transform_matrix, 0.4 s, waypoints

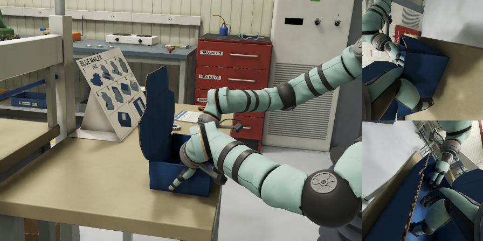R 549 -57 816, 20 -5 -98, 34 94 2, 52, tips 15 7 104, 18 70 105, 4 73 105. L 579 78 821, 53 0 -85, 0 100 0, 26, tips 12 -19 104, 18 -56 105, 3 -58 105. Base. Camera 427 946 1255, 15 -94 -29, -98 -17 4
right matrix: -0.920 0.337 0.202 0.549 0.333 0.941 -0.054 -0.057 -0.208 0.017 -0.978 0.816; gripper: 0.052; thumb: 0.015 0.007 0.104; index: 0.018 0.070 0.105; middle: 0.004 0.073 0.105
left matrix: -0.846 0.002 0.533 0.579 0.000 1.000 -0.003 0.078 -0.533 -0.002 -0.846 0.821; gripper: 0.026; thumb: 0.012 -0.019 0.104; index: 0.018 -0.056 0.105; middle: 0.003 -0.058 0.105
base: 0.000 0.000 0.000

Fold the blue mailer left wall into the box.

right matrix: -0.918 0.338 0.208 0.552 0.334 0.941 -0.052 -0.065 -0.214 0.022 -0.977 0.839; gripper: 0.058; thumb: 0.011 0.005 0.105; index: 0.018 0.077 0.105
left matrix: -0.846 0.002 0.534 0.580 0.000 1.000 -0.002 0.078 -0.534 -0.002 -0.846 0.821; gripper: 0.030; thumb: 0.013 -0.018 0.104; index: 0.018 -0.060 0.105; middle: 0.003 -0.061 0.105
